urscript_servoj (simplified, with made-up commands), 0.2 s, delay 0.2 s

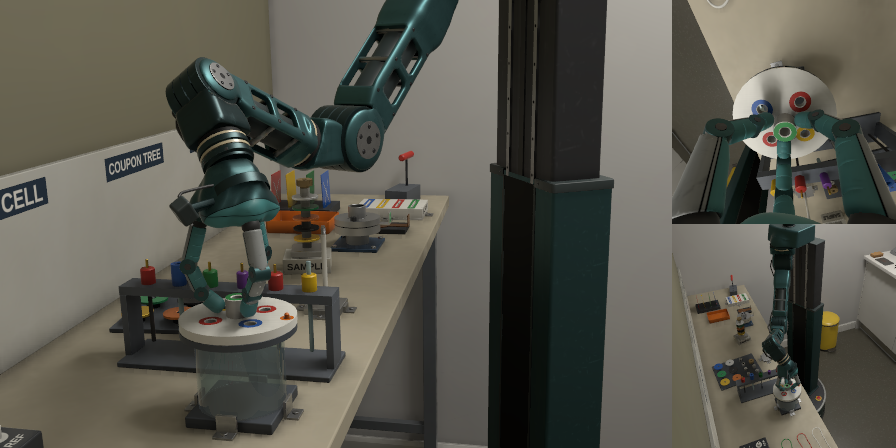R joints -35 38 77 39 -99 117, 464 351 139, 2 1 -100, 33 -94 -1, 29, tips 0 -23 152, 20 12 152, -19 11 151. Torso joints 760. Base. Camera 556 1211 423, -23 -95 -23, -97 25 -3
servoj([-0.6091, 0.6707, 1.3429, 0.6779, -1.7253, 2.0452])
rq_move(206)
set_thumb([0.000, -0.023, 0.152])
set_index([0.020, 0.012, 0.152])
set_middle([-0.019, 0.011, 0.151])
set_torso([0.760])
set_base([0.000, 0.000, 0.0000])

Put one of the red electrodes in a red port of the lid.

servoj([-0.6058, 0.6759, 1.4031, 0.6806, -1.7688, 2.0973])
rq_move(165)
set_thumb([0.000, -0.035, 0.153])
set_index([0.030, 0.017, 0.153])
set_middle([-0.030, 0.018, 0.152])
set_base([0.000, 0.000, -0.0002])
